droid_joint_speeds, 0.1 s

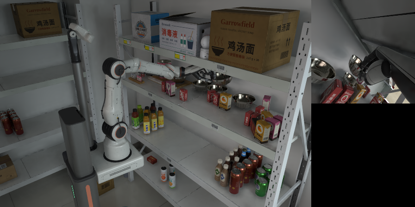R joints -10 -1 112 82 -49 -56, 740 -45 180, 63 -44 -64, 62 -20 76, 1, tips 21 54 176, 34 76 178, 9 76 178, -14 61 79, -31 60 72. Torso joints 590. Camera -386 -1224 768, 46 78 -43, 85 -52 -3

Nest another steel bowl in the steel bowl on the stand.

[-0.36, -0.08, 0.10, 0.00, -0.04, 0.09, 1.00, 0.000, 0.000, 0.000, 0.000, 0.000, 0.000, 0.000, 0.000, 0.000, 0.000, 0.000, 0.000, 0.000, 0.000, 0.000, 0.000]
